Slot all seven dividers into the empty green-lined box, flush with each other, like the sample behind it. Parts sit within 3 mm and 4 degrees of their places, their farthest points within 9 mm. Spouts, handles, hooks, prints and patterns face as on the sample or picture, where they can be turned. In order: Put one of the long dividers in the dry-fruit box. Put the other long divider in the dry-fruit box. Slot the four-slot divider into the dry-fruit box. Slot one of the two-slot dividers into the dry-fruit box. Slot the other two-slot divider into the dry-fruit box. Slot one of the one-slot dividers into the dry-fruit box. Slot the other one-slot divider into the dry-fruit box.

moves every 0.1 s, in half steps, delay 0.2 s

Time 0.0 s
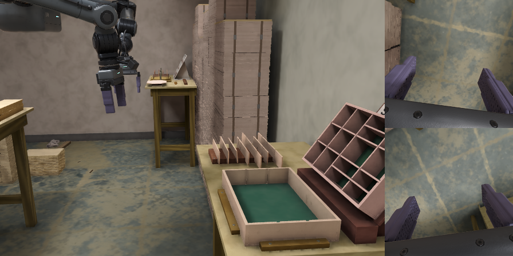C515 R438557518509600501485502401094e372463484 L425561630502599486400501491094e414464707

hold
B499499502
B497495508
B494490516
B492485525
B489481532
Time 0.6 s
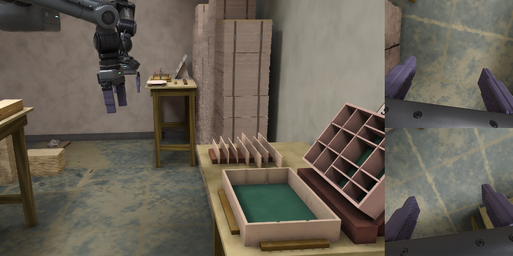C515 R439557519509600501488502401094e374463483 L424561630502599486401501488094e411464707

B487477539
B485472547
B483468553
B480464559
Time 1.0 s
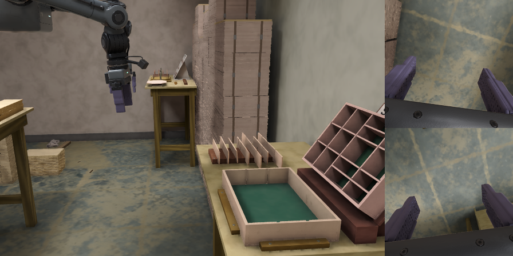C515 R445557522508600502498502400094e382463480 L419561631504599486402501479094e401464706

B479461564
B478458569
B477456573
B476454576
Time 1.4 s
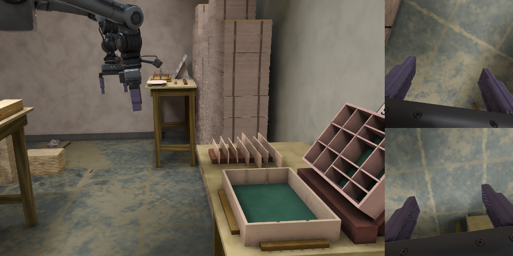C515 R455557528508600504517502401094e401463476 L409561630506599487408501461094e378464702

B476452578
B475451580
B475450581
B475450581
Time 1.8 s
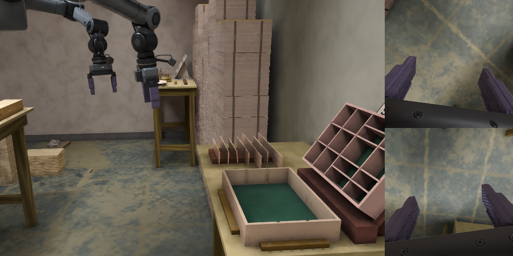C515 R466557539507600505539502408094e425463475 L397561627509599489420501440094e351464690

B475451580
B476453579
B476454576
B477456573
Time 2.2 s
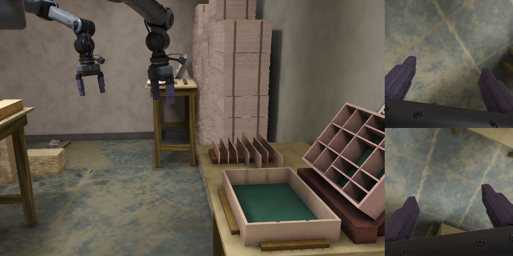C515 R475557553505600507561502421094e451463481 L386561621512599491437501422094e325464670

B478458569
B480461564
B481464559
B482468553
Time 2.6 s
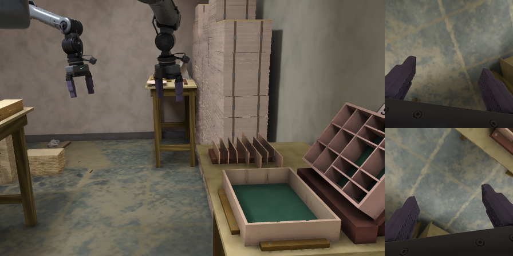C515 R479557567503600508577502436094e472463492 L377561614514599494456501410094e307464647

B484472546
B487477540
B490481533
B492485525
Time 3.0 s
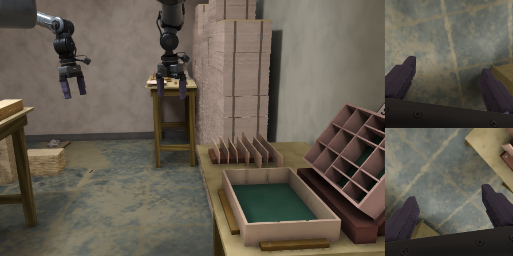C515 R480557577502600508586502449094e486463502 L372561607514599496471501404094e297464628

B494490516
B497495508
hold
hold
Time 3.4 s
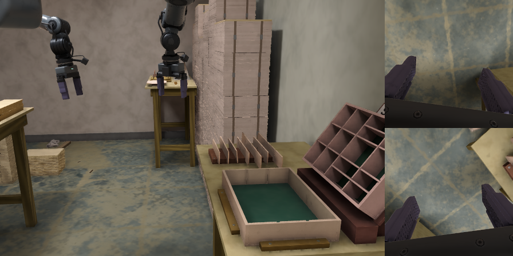C515 R481557582502600508589502455094e492463508 L371561604514599497478501403094e294464619

hold
hold
R512490492501508498500
R524476484503520497500
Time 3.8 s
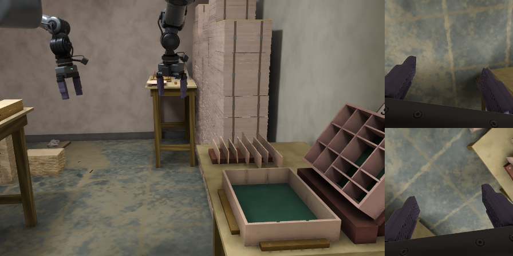C515 R480557582502600509589502455094e493463509 L371561604514599497478501403094e294464618

R542458471506534496500
R559444461507548494500
R572432449507558492500
R579424443507564492500
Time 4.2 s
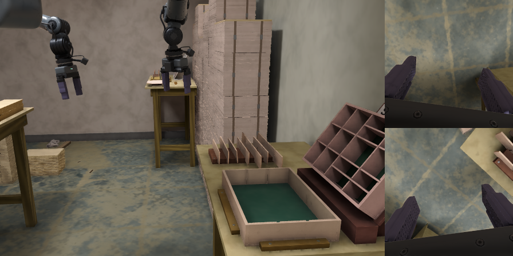C515 R487550577506599511579502439094e493460503 L371561604514599497478501403094e294464618

R582422440506566490500
R578424445504562489500
R560442457501548492500
R540462471500532494500
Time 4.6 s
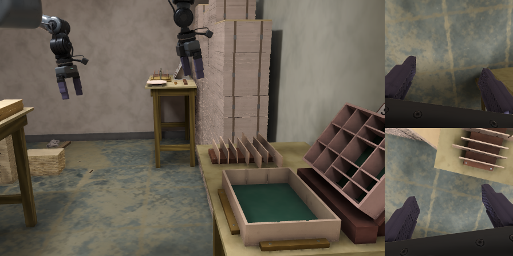C515 R505533565519598510541502409094e492452488 L371561604514599497478501403094e294464618

R530472478500526494500
R531472476500526496500e498476495 Le502500501
R531470476500524496500e496466494
R535466471500528496500e494456498
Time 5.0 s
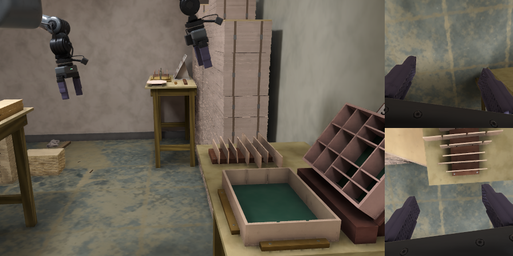C515 R515524557526597505514501401094e490448483 L371561604514599497478501403094e294464618

R540462471500532494500e494452500
R541460469499532493500e492448503
R541458467499534493500e491450505
R554448457499544493500e488438513
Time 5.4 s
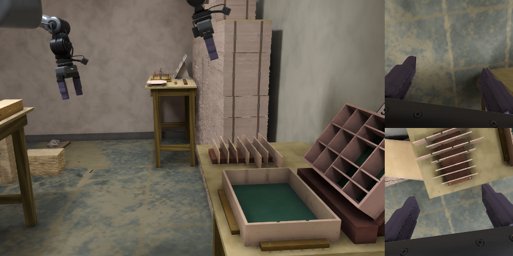C515 R522517552530595499494501400094e489440482 L371561604514599497478501403094e294464618

R567434445497556490500e482420523
R574424439494562489500e477408542
R573422437493566491500e471404562
R569426441493562491500e469414576
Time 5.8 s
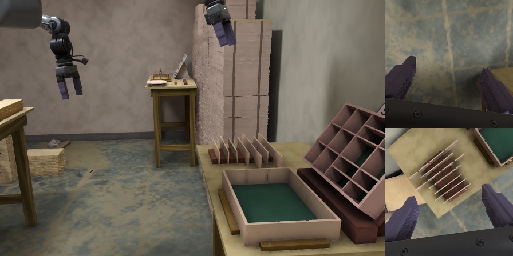C515 R537502539533593482452500412094e485420488 L371561604514599497478501403094e294464618

R560436448492552493500e471434583
R544454461493538495500e477458573
R528468474495526496500e485476554
R514484486496514499500e492488531
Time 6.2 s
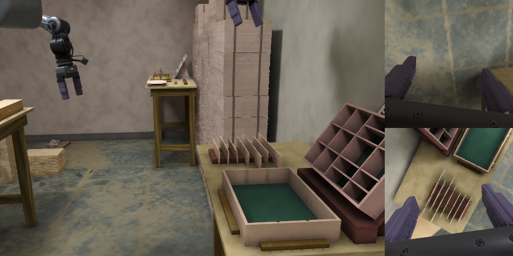C515 R549488529528590467423500436094e480407501 L371561604514599498478501403094e294464618

hold
R501500498
hold
hold
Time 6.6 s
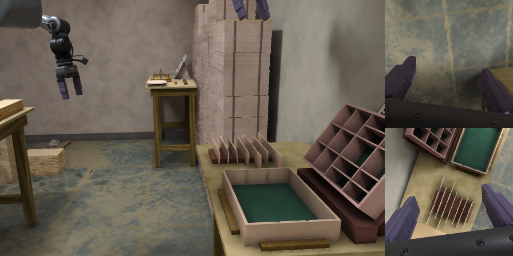C515 R552485527525589463418500443094e478404509 L371561604514599498478501403094e294464618

R500504500 L500502500
R500510500e499508497 L500508500e500510500
R500518500e499518497 L500518500e500518500
R501524498e498526499 L500524500e500526500
R500530500e498532499 L500530500e500532500
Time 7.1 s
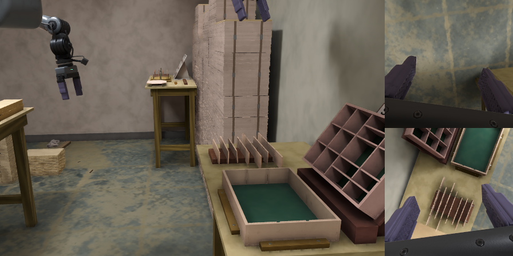C515 R552487527526589463418500443094e478406509 L371562604514599498478501403094e294466618

R500538500e498538499 L500538500e500538500
R500546500e501542498 L500546500e500542500
R500550500e503544497 L500550500e501546498
R500544500e501540498 L500544500e500542500
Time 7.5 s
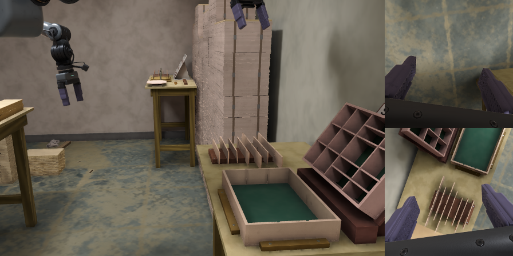C515 R552493527526589463418500443094e478412509 L371569604514599497478501403094e294472618

R500542500e498538499 L500542500e500540500
R500538500e498538499 L500538500e500538500
R500538500e499538497 L500536500e500538500
R500538500e501538498 L500538500e500538500
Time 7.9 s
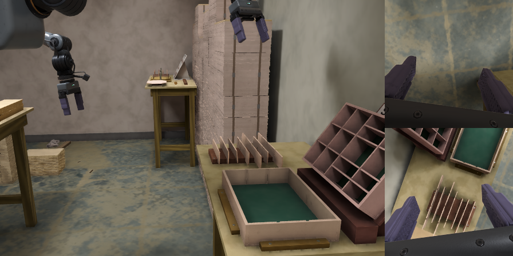C515 R552504526526589463418500443094e478421509 L371579604514599498478501403094e294482618

R500538500e501538498 L500538500e500538500
R500536500e498536499 L501536498e500538500
R500536500e498536499 L500536500e500536500
R500536500e498538499 L500538500e500536500
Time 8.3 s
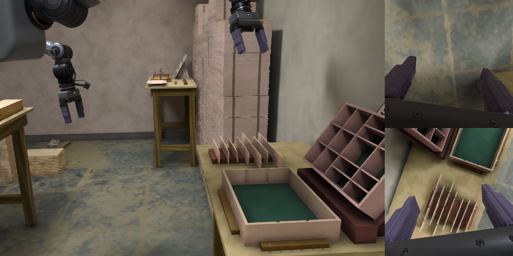C515 R552513526525589463418500443094e479432508 L371589604514599497478501403094e294493618

R500540500e500540500 L500540500e500540500
R500540500e500538500 L500540500e500540500
R500536500e498536499 L500534500e500536500
R500538500e498538499 L500536500e500538500
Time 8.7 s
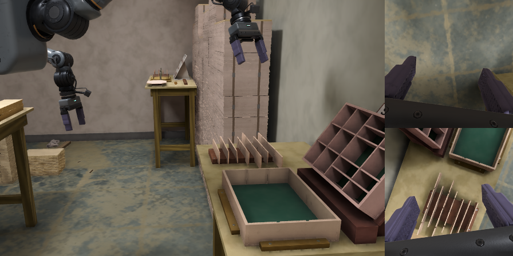C515 R552521526526589463418500443094e479438508 L371596604514599497478501403094e294499618

R500538500e500540500 L500540500e500540500
R500538500e500540500 L500540500e500540500
R500540500e501540498 L500540500e500540500
R500540500e501540498 L500540500e500540500
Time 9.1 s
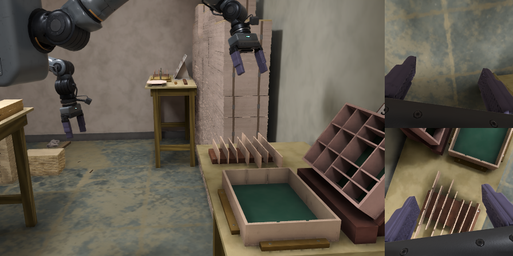C515 R552529526525589463418500443094e478447508 L371605604514599497478501403094e294508618

R500538500e498538499 L500538500e500538500
R500538500e498538499 L500538500e500538500
R500540500e500538500 L500540500e500540500
R500538500e500536500 L500536500e500538500
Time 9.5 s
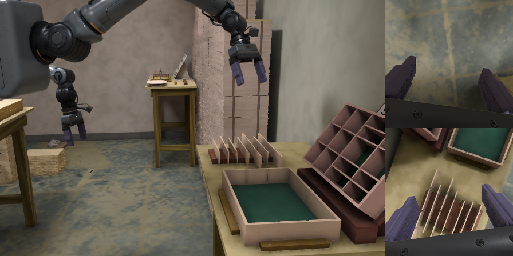C515 R552538526526589463418500443094e479456508 L371613604514599497478501403094e294516618

R500534500e498536499 L500532500e500534500
R500536500e498538499 L500536500e500536500
R500540500e500540500 L500542500e500540500
R500540500e500540500 L500540500e500540500
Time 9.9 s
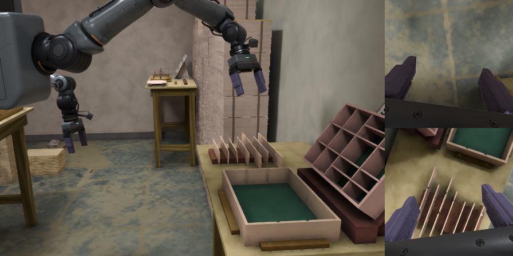C515 R552547526526589463418500443094e478466508 L371623604514599498478501403094e294527618

R500538500e500540500 L500538500e500540500
R500538500e498538499 L500538500e500540500
R500538500e498538499 L500538500e500538500
R500536500e498538499 L500536500e500536500
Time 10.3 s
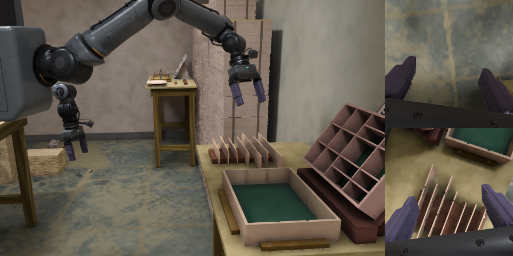C515 R552555526525589463418500443094e478473508 L371630604514599497478501403094e294534618

R500528500e497534501 L500528500e499532502
R500518500e497524501 L500518500e497522501
R500510500e498512499 L500510500
hold
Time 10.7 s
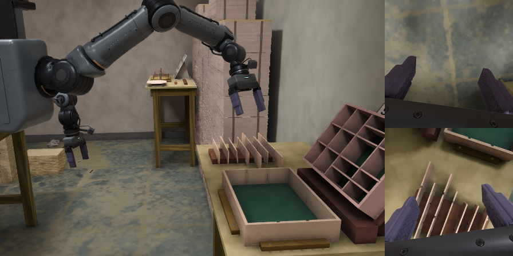C515 R552563526525589463418500443094e478481509 L371638604514599497478501403094e294542618

hold
R510512506504506501460e504506517
R521524513510516506460e508518538
R537536521518526509460e517538559 L499502502
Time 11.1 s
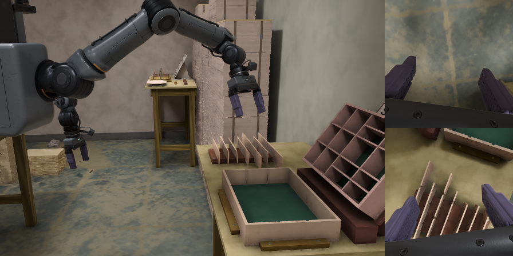C515 R552564527525589463417500444094e478483510 L371639604514599497478501403094e294543618

R550548531523534512460e524564570
R559558537529538509460e533588574
R564564539531542508460e531604558
R560564537529538507471e529602529
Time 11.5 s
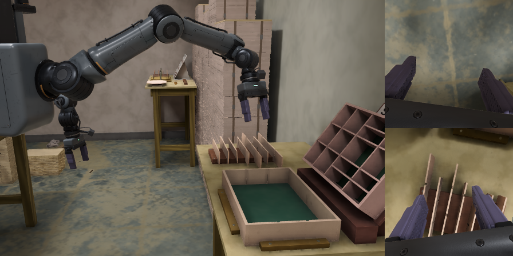C515 R559571531513595470409500460060e482491521 L371639604514599498478501403094e294543618

R551562529526532504500e526594504
R536552519519522501500e520564487
R519540507511512500500e510532487
R508524507e503508493
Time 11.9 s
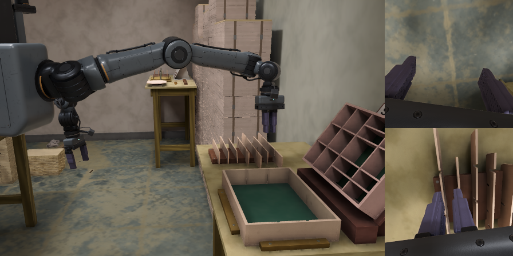C515 R572585539501599489401500487017e488514530 L371639604514599498478501403094e294543618

hold
R502502501
hold
hold
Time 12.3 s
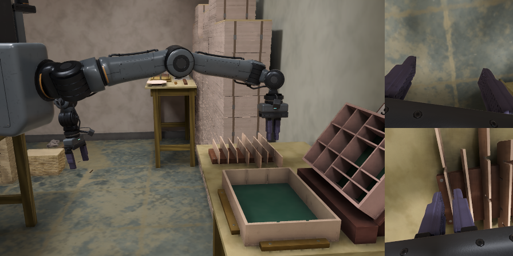C515 R574591540501600493400500492017e489518528 L370639604514599498478501403094e294543618

R499510502
R499526502e501504496
R500536500e502506494
R501538498e501510496
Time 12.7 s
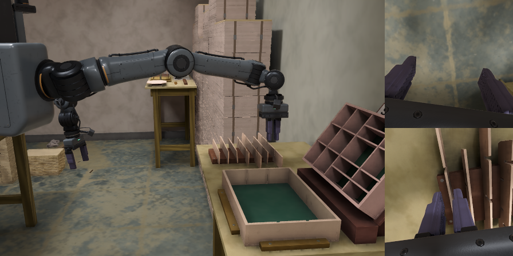C515 R574592540501600493400500492017e489518528 L371639604514599497478501403094e294543618

R500536500e504512495
R500530500500500500484e501508498
R500518500
hold
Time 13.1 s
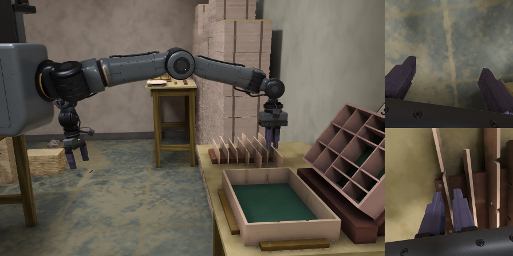C515 R574600540501600493400500492017e490520527 L371639604514599497478501403094e294543618

hold
hold
R500488500
R500468500
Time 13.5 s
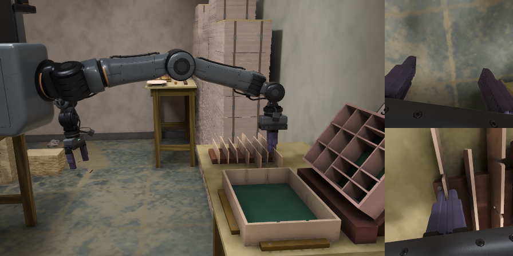C515 R574602540501600493400500492003e490521526 L371639604514599497478501403094e294543618

R499440497
R497416490
R490424459
R479456418e492434449
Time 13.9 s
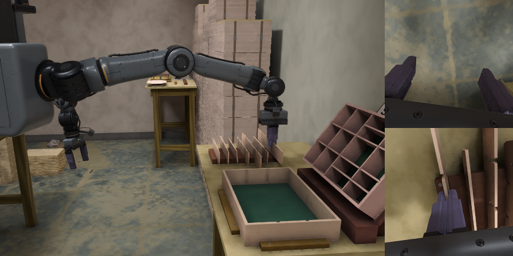C515 R574595540501600493400500492003e489516526 L370639604514599497478501403094e294543618

R470482393
R465494384
R465500383
R467502383
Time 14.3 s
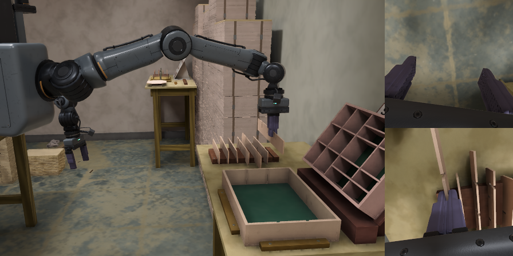C515 R570583524501600494400501492003e487502516 L371639604514599497478501403094e294543618

R468502381
R467500383
R466500385
R466500385
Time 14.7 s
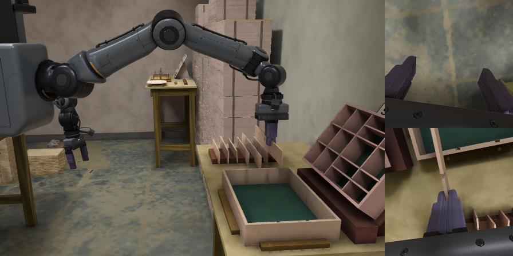C515 R562584495501600493400500492003e482492493 L371639604514599497478501403094e294543618

R469500384
R469500384
R467500383
R469500384e478492459
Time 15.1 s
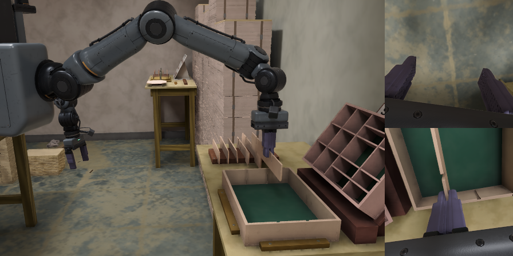C515 R556584473501600493400500492003e478489482 L370639604514599497478501403094e294543618

R471504391
R472514403
R480524432
R492530467
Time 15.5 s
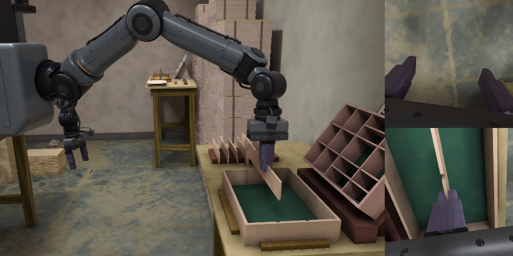C515 R548584447501600493400500492003e473488472 L371639604514599497478501403094e294543618

R497524490
hold
hold
hold
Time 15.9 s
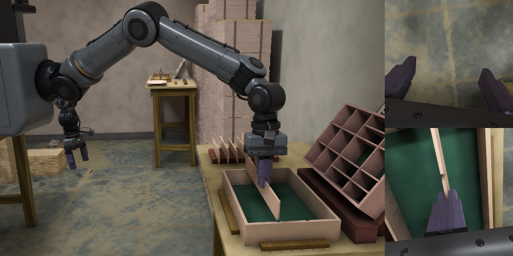C515 R546590437501600493400500492003e473491467 L370639604514599497478501403094e294543618

R502500501
hold
R500502500
R500506500
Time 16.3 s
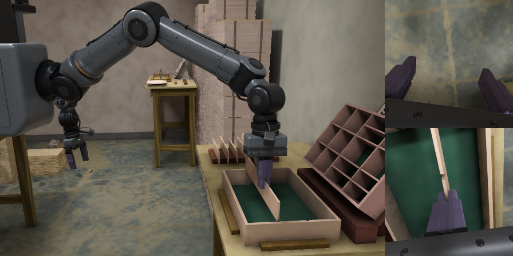C515 R546590437501600493400500492003e473491467 L371639604514599497478501403094e294543618

R500510500
R500512500
R500510500
R500510500
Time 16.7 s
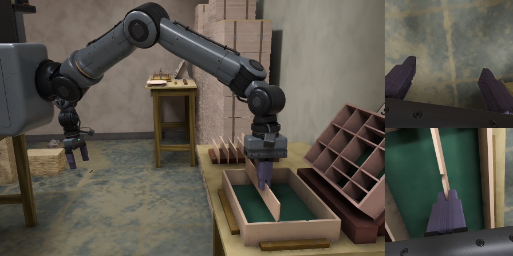C515 R546592438501600493400500492003e473493467 L371639604514599497478501403094e294543618

R500512500
R500512500
R500510500
R500510500
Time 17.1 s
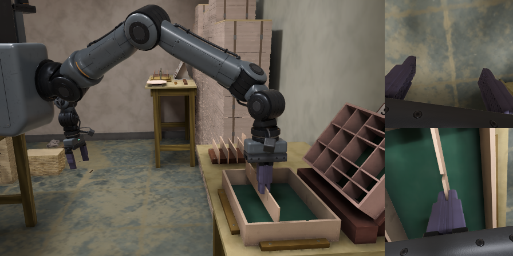C515 R546594438501600493400500492003e474493466 L371639604514599497478501403094e294543618

R500512500
R500512500
R500510500
R500510500
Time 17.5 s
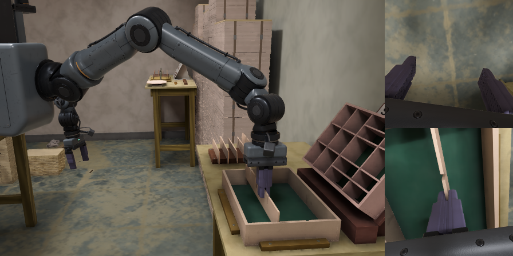C515 R546597438501600493400500492003e475495466 L371639604514599497478501403094e294543618

R500510500
R500510500
R500512500
R500512500
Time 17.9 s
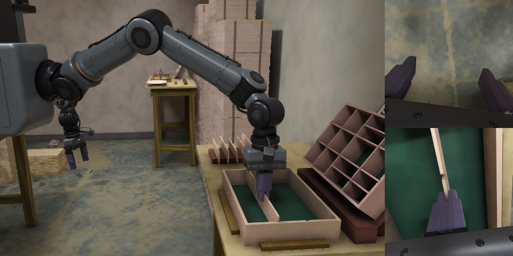C515 R546599438501600493400500492003e475497466 L371639604514599497478501403094e294543618

R500510500
R500510500
R500512500
R500510500
